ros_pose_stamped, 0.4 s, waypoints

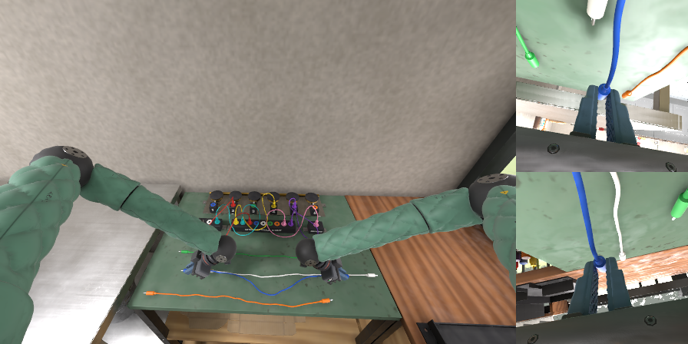R 544 -310 60, 0 -73 -68, 100 -2 1, 11. L 546 285 60, -1 73 -68, -100 -1 0, 11. Base. Camera 154 1 813, 81 3 -58, 3 -100 0
right_pose: {position: {x: 0.5438, y: -0.3096, z: 0.0603}, orientation: {x: 0.656, y: 0.641, z: -0.280, w: 0.284}}
right_gripper: {position: 0.0109}
left_pose: {position: {x: 0.5465, y: 0.2854, z: 0.0597}, orientation: {x: -0.653, y: 0.644, z: 0.283, w: 0.280}}
left_gripper: {position: 0.0109}
base: {forward: 0.0000, left: 0.0000, turn_left: 0.000}

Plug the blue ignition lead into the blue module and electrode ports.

right_pose: {position: {x: 0.5534, y: -0.1676, z: 0.1023}, orientation: {x: 0.791, y: 0.551, z: -0.138, w: 0.227}}
right_gripper: {position: 0.0000}
left_pose: {position: {x: 0.5582, y: 0.2782, z: 0.1007}, orientation: {x: -0.708, y: 0.667, z: 0.156, w: 0.170}}
left_gripper: {position: 0.0000}
base: {forward: 0.0000, left: -0.0001, turn_left: -0.001}
